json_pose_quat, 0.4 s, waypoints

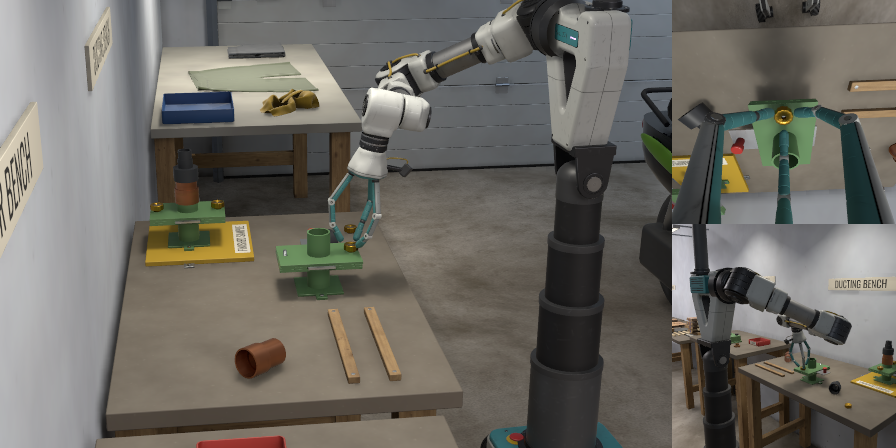R 488 -72 930, 21 0 -98, 57 81 12, 35, tips 0 -24 199, 21 12 199, -21 12 199. Camera 921 1996 1707, -18 -93 -33, -98 19 0
{"arm": {"position": [0.488, -0.072, 0.930], "rotation": [0.101, 0.304, 0.947, 0.033], "gripper": 0.035, "thumb": [0.000, -0.024, 0.199], "index": [0.021, 0.012, 0.199], "middle": [-0.021, 0.012, 0.199]}}

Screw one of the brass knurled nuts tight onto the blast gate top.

{"arm": {"rotation": [0.097, -0.256, 0.961, -0.029], "middle": [-0.020, 0.012, 0.199]}}
